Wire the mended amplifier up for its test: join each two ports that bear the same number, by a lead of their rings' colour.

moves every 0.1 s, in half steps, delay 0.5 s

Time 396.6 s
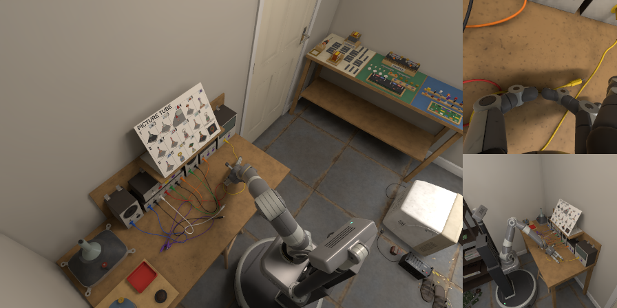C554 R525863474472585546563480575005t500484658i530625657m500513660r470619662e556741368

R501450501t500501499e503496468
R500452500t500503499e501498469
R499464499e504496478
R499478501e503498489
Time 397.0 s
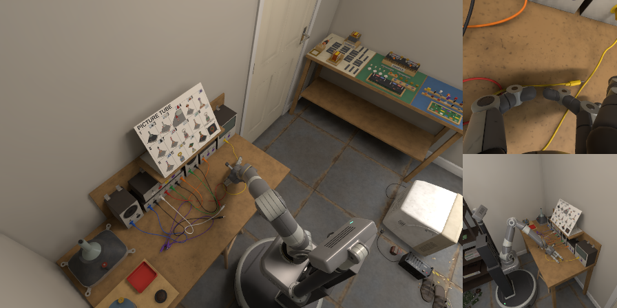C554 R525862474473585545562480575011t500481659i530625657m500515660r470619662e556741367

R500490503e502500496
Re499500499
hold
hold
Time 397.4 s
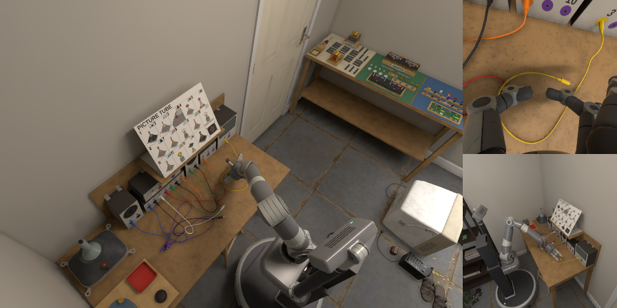C554 R525851474472585545562480576022t500476658i530625657m500521660r470619662e558739360

hold
hold
R500488500500504500500t500498500m500502500
R500476503500512500500
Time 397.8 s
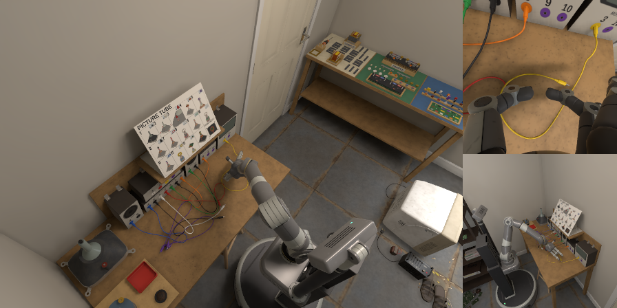C554 R525848474473585545562480575021t500477658i530625657m500521660r470619662e558739359

R500478506501526501500
R500486511500542503500
R498492515501552504500e424558461
R498500515503558506500e433556472
R501502516503560506500e436560477
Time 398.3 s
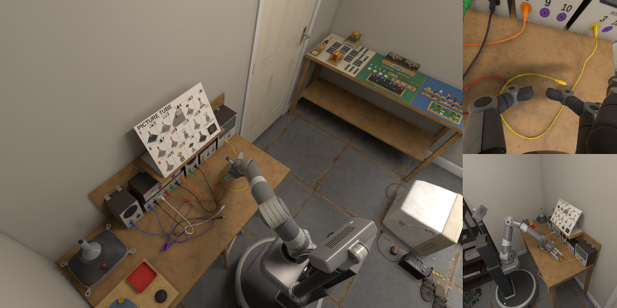C554 R525848474473585545563480575021t500477658i530625657m500521660r470619662e558739358

R499504517504560504500e438566486
R501504516507560505500e438570492
R501504516507560505500e431586496
R499502514506560503500e429602505
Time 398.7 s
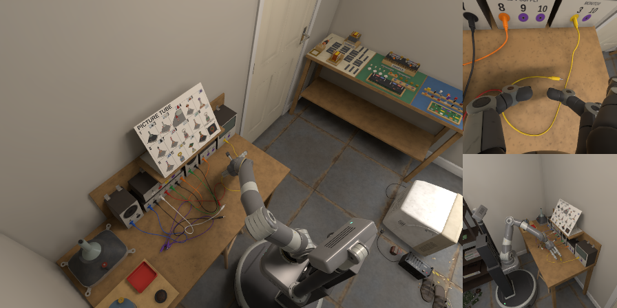C554 R526844477485584552582481553024t500475658i530625657m500523660r470619662e545748350

R499504514507560502500
R501508516507554502500
R502514517506548500500
R506520516503532500500
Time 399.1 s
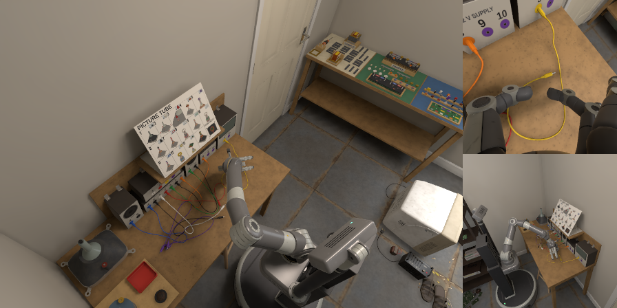C554 R526844480507582556598485510024t500475658i530625657m500523660r470619662e531762346

R507522513503516500500
R505512506500506500500
hold
hold
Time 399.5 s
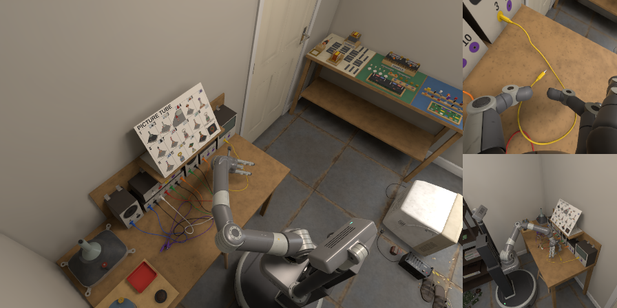C554 R527845483530580552593487466024t500475658i530625657m500523660r470619662e517784349

R503504503
R505510509500502500500
R511518515500504500500
R515528519500504500500
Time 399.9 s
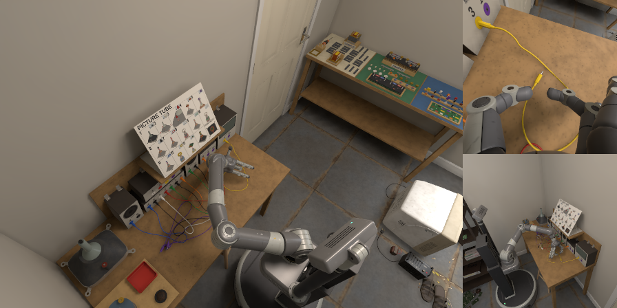C554 R528849486539579548586488450024t500475658i530625657m500523660r470619662e514793355

R519536523501506501500
R519542526501506501500
R513544518500504500500
R507538510
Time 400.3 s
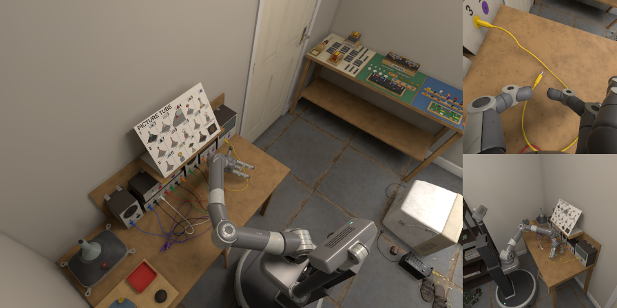C554 R529850486539579547586488450024t500475658i530625657m500523660r470619662e513793356

R503528503
R501518501
hold
Rr500506494
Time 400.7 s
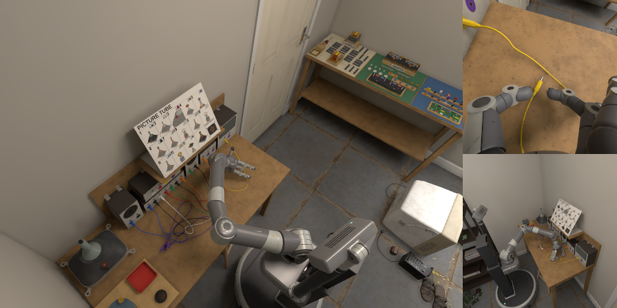C554 R532856491540579546584488447024t500475658i530625657m500523660r470619662e512797361

R501506499
Rr500507493
R501506499t500504501m500496500r500506495
Rm500495500r500505496
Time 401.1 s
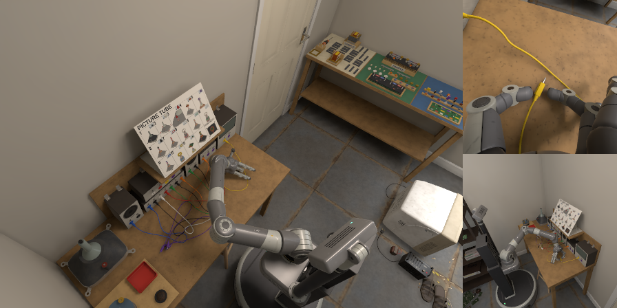C554 R533863493541579545583488446024t500475658i530625657m500523660r470619662e511801363

Rt500504501m500495500r500503497
Rt500503501m500495500
Rt500503501m500495500
Rm500495500
Rt500503501m500495500
Rt500503501m500495500
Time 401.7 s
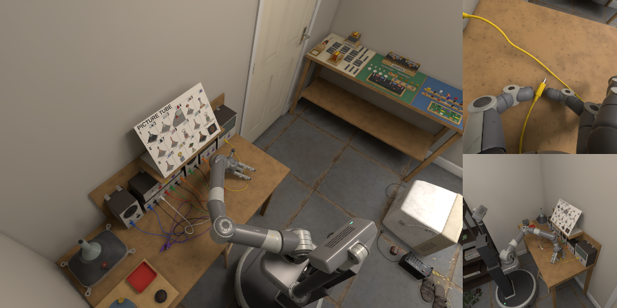C554 R533864493540579546583489446019t500477657i530625657m500520660r470623658e511801363

Rt500502499i500499501m500495497r500499501
Ri500497503r500497503
Rt500503498i500495504m500495497r500495504
Rt500504499i500495504m500494498r500494505
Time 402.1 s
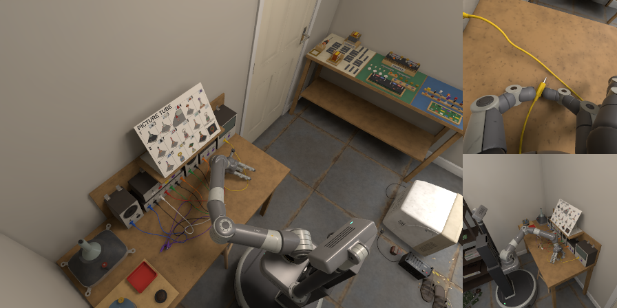C554 R533864493540579546583489446011t500480657i530625657m500515660r470624657e511801363

Ri500496503r500495504
Rt500505499i500496503m500493497r500495504
Rt500505498i500496503m500491496r500495504
Rt500506498i500496503m500490495r500495504
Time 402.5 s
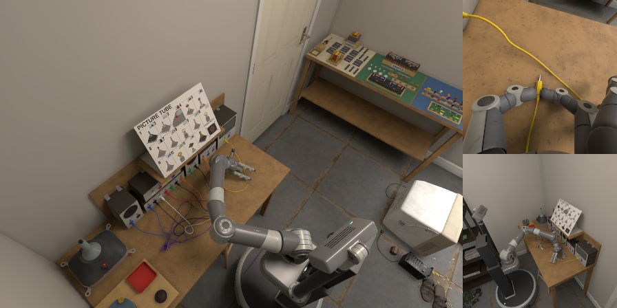C554 R533864493540579546583489446005t500482657i530624657m500511659r470624658e511801363

Rt500507497r500494504
Ri500498502m500489494r500494504
Rt500508496i500498502m500488493r500494504
hold
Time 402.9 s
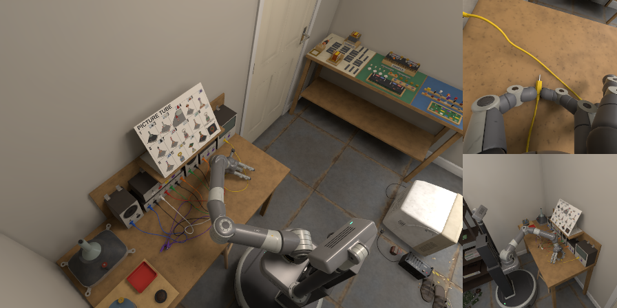C554 R533864493541579545583488446005t500482657i530618662m500511660r470620661e511801363

Rt500509496m500486492
hold
Rt500510495m500485491
hold
Rt500511495m500483490r500495504
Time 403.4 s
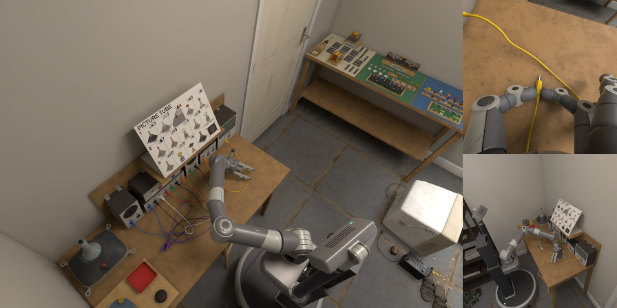C554 R533864493541579545583488446004t500483657i530614665m500510660r470618662e511801363

hold
Rt500512494i500499500m500482489r500494504
Ri500499501m500481488r500493505
Rt500513493i500498501m500480487r500493505
hold
Ri500499500m500479486r500493505
Rt500514492i500497502m500478485
Ri500496502m500477485r500492505
hold
Rt500515491i500497502m500476484
hold
Rt500516490i500498501m500475482r500494504
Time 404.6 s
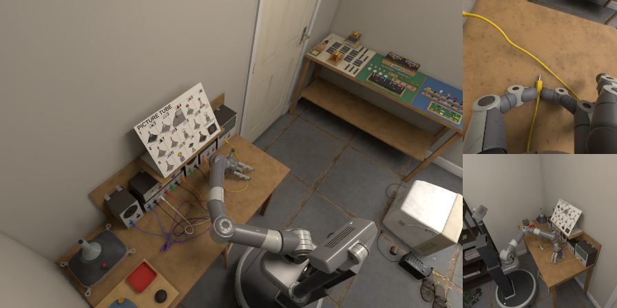C554 R533864493541579545583487446004t500483658i530610668m500511660r470617663e511801364

Rt500517490i500508495m500474482r500507495
Ri500520485r500514488
Rr500514488
Ri500512490
Rr500502498
Rt500516490r500498502
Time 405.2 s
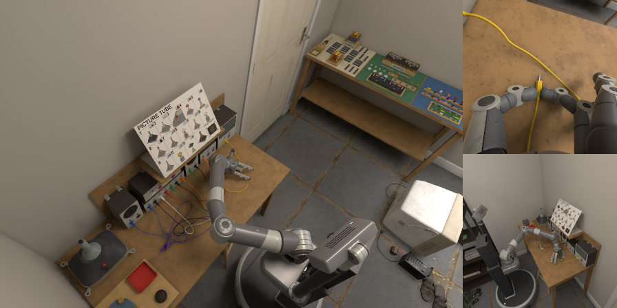C554 R533863493542579545583487446004t500483658i530606671m500511661r470615664e511801364

hold
Rr500498502
hold
hold
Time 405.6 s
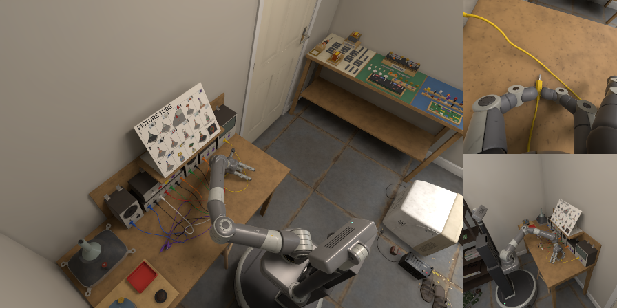C554 R533863493541579545583488446004t500484658i530624657m500511661r470629652e511801363

R500496500
R499482499
R490456493500494497500
R478440482497488494500
R460446469495478491500
R444456459495470488500
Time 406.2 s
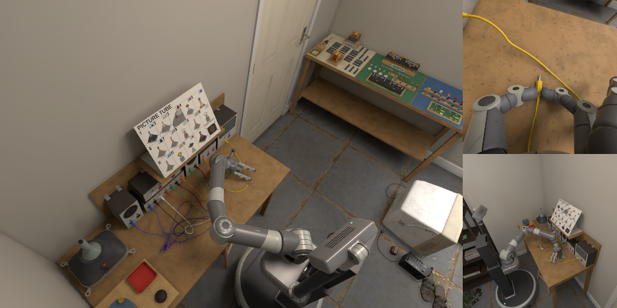C554 R533863493541579545583488446004t500484658i530626656m500511661r470627654e511801363

R434468452496468487500
R431478449496466484500
R431482449496466484500
R430484447496466484500
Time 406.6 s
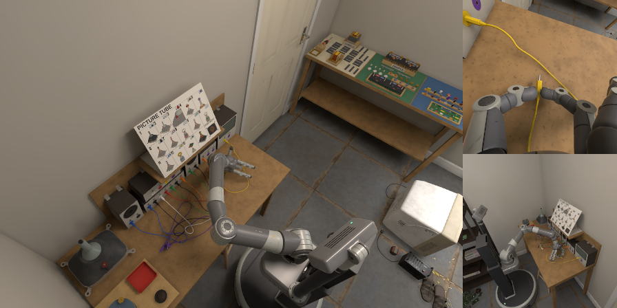C554 R530854490540579547586485452004t500483658i530626656m500511661r470627655e513796360

R431488449498466483500
R431488449499466484500
R430488447501466486500
R430486447502468485500
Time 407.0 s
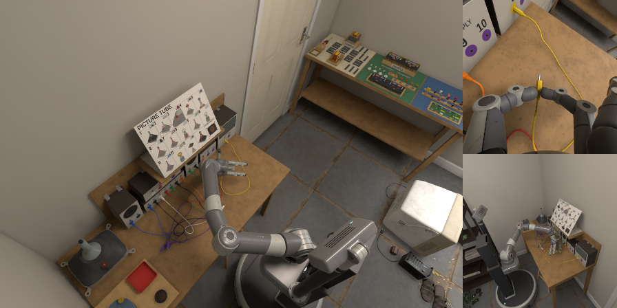C554 R515847479535576554594474476004t500483658i530626656m500510661r470627655e515791347

R430486447502468485500
R431488449503466486500
R434486449505466485500
R433486448505466485500
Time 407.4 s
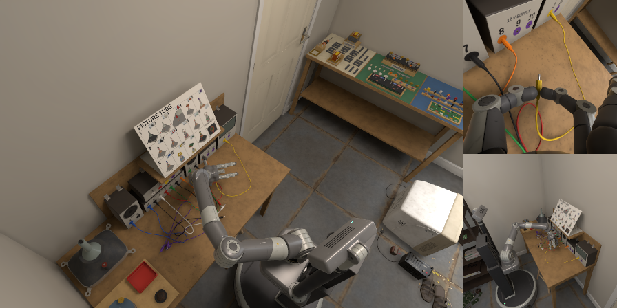C554 R500844468529573562593463501004t500483658i530626656m500510661r470627655e518789335

R431486449506466486500
R431484449508468488500
R431484449509468486500
R431482452509466486500
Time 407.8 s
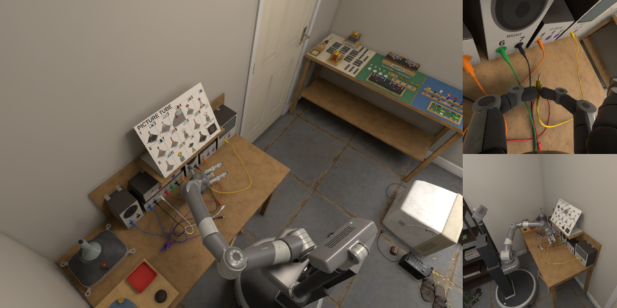C554 R486841458521569569586453520004t500483658i530626656m500510661r470627655e521788324

R430482456510466488500
R428482460510466491500
R432484470509470492500
R437486485507476493500
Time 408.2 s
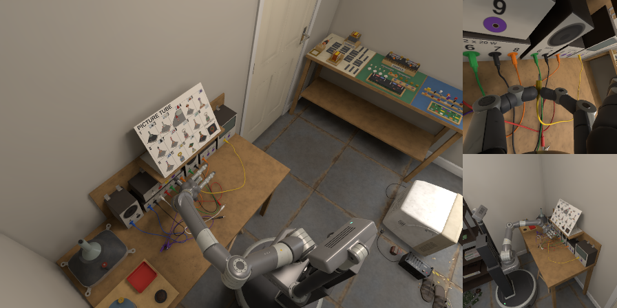C554 R469837445509562578570441540004t500483658i530626656m500510661r470627655e525789316

R452492498506484497500
R471498507503492500500
R488498508
hold
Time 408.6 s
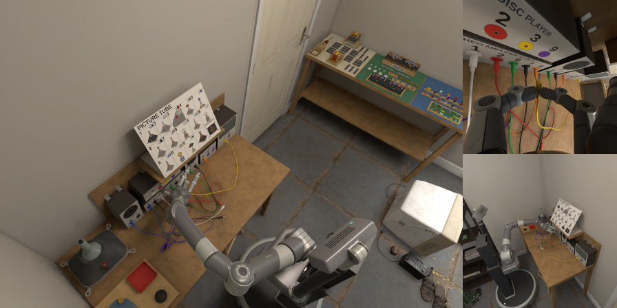C554 R455834436495557582554432550004t500483658i530626656m500510661r470627655e528789310

hold
hold
hold
R497502503
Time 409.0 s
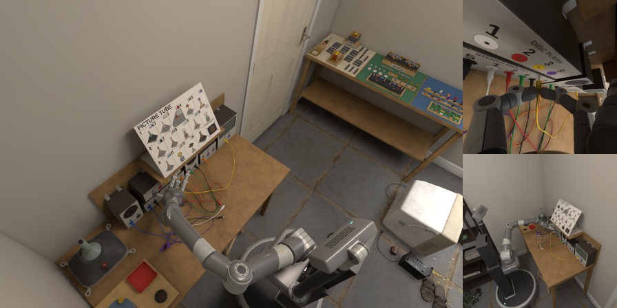C554 R444832435487553584545428553004t500483659i530626656m500510661r470627655e527789312

R493502507
R491502508500498497500
R491500508
R491498508500500500500
R494500508
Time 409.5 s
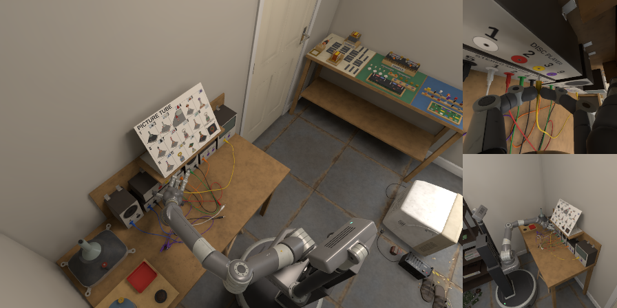C554 R443832435486553583546429553004t500483659i530626656m500510661r470627655e527789312

R494500505
R494498505
hold
hold
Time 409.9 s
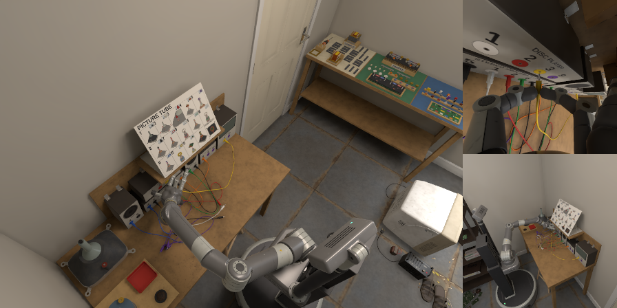C554 R441832436486554583544428553004t500483659i530626656m500510661r470627655e525790314

R500498500
R504500496
R509502498
R506504500
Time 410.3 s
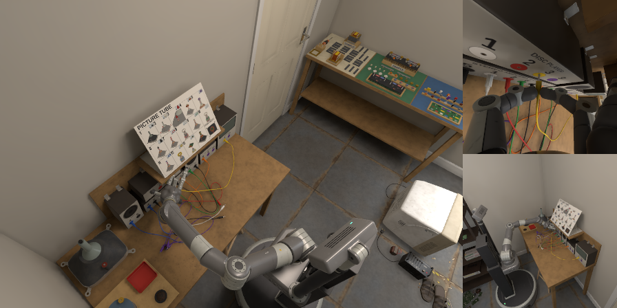C554 R441832437487554583545428553004t500483658i530626656m500510661r470627655e524790316

R503504503
R500502503
R498498504
R496498504
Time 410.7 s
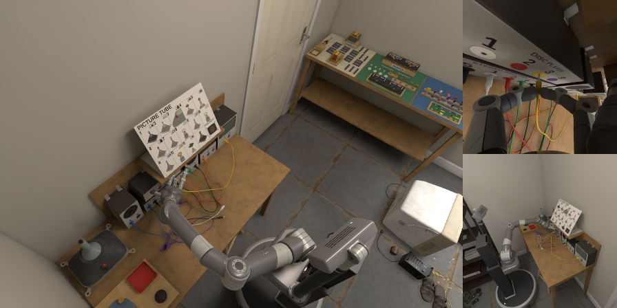C554 R441832437486554583545428553004t500483659i530626656m500510661r470627655e525790315

R496500504
R496500504
hold
R496500504
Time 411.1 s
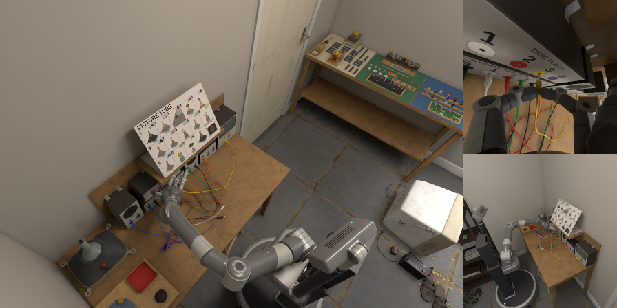C554 R442833437486554583545428553004t500483659i530626656m500510661r470627655e525790315

hold
hold
R504500496
R509500492
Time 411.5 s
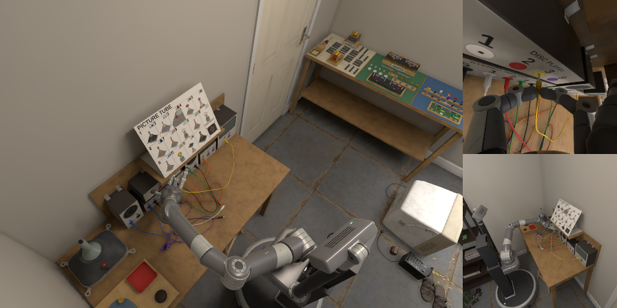C554 R441833438487554583545428553004t500483659i530626656m500510661r470627655e524790316

R509498492
R506500497
R504504502
R505506506
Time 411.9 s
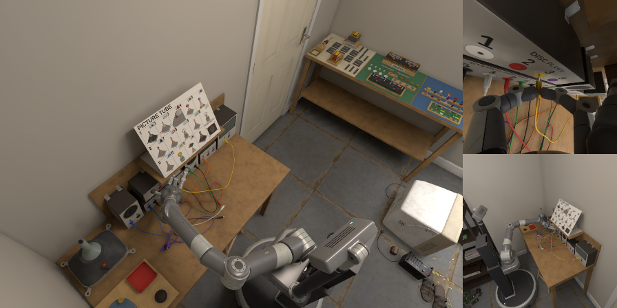C554 R441833438487554583545428553004t500483659i530626656m500510661r470627655e524790316

R503504506
R498502504
R496500504
R496500504
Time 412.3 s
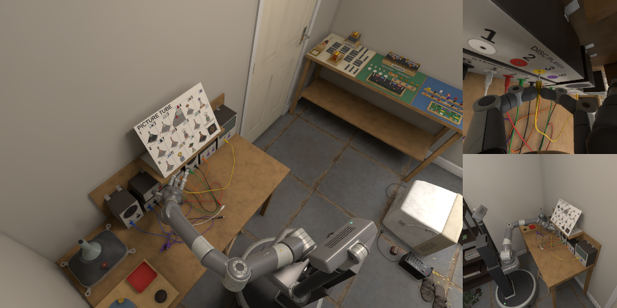C554 R442833437486553583545428553004t500483659i530626656m500510661r470627655e526790314

R496500504
R496500504
R494500505
R494500505
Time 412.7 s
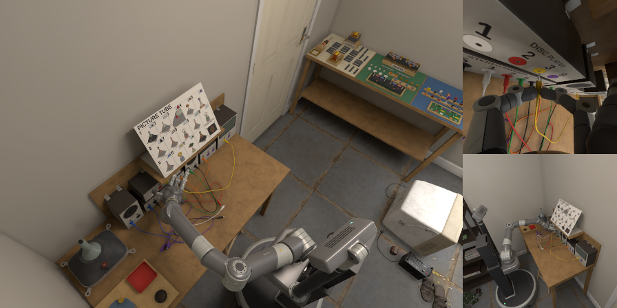C554 R443834438486554583545428553004t500483659i530626656m500510661r470627655e525790314

hold
hold
hold
R496496498
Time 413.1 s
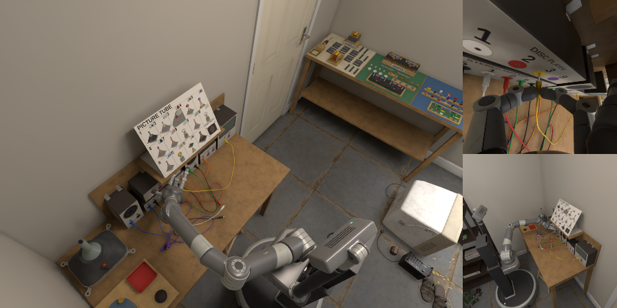C554 R441834439486554583545428553004t500483659i530626656m500510661r470627655e524790315

R493494498
R492494497
R494496497
R494496497
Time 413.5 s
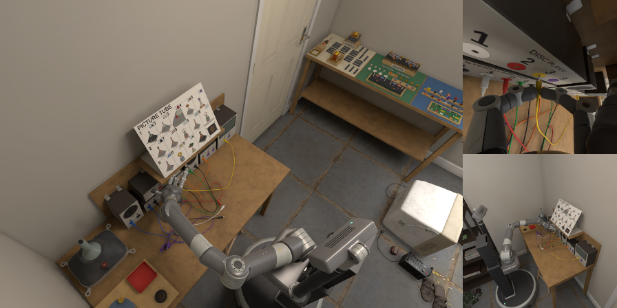C554 R441834439487554583545428553004t500483659i530626656m500510661r470627655e524791316

R494496497
R496496496
R497496497
R496496498
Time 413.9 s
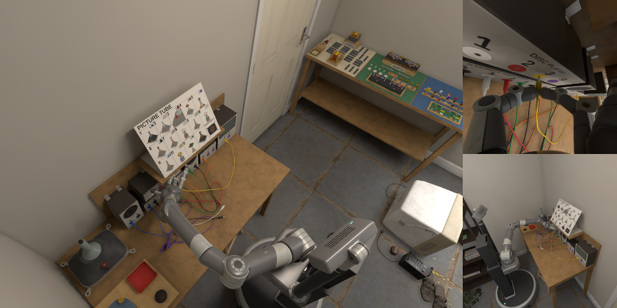C554 R440833439487554583545428553004t500483659i530626656m500510661r470627655e524791317

hold
hold
hold
hold
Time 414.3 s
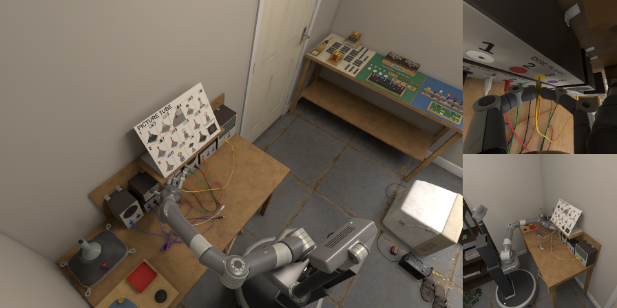C554 R440833438487554583545428553003t500483659i530626656m500510661r470627655e524791316

R496500501
R493500504
R491500508
R493500507
hold
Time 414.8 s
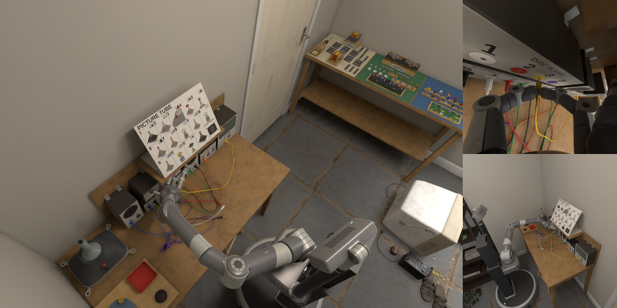C554 R439832438487554583545428553003t500483659i530626656m500510661r470627655e524791317

R499500501
hold
hold
Rt500509495m500486492
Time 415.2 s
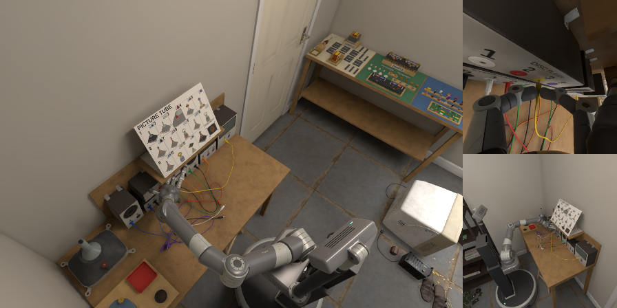C554 R438832439487554583545428553003t500483659i530626656m500510661r470627655e523791318

Rt500500499m500499500
Rt500498500m500501500
Rt500497500m500503500
Rt500496500m500505500
Rt500493500m500510500
Rt500495499i500499501m500509499r500499501
Rt500498499r500498502
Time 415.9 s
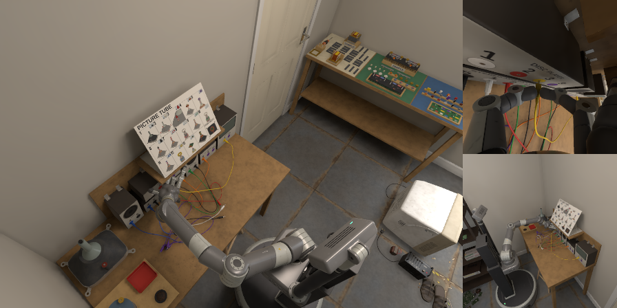C554 R438832439486554583545428553004t500483659i530626656m500510661r470627655e523791318

hold
Rm500501500
hold
hold
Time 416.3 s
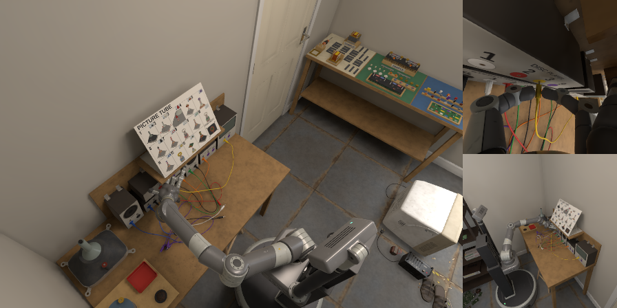C554 R438832439486554583545428553013t500479659i530626656m500515661r470627655e523791318

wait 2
R504498496499500501500
R509496489498500504500
R518492478498500507500
R527488464495500510500
R533484459494500511500
R534484458494500511500
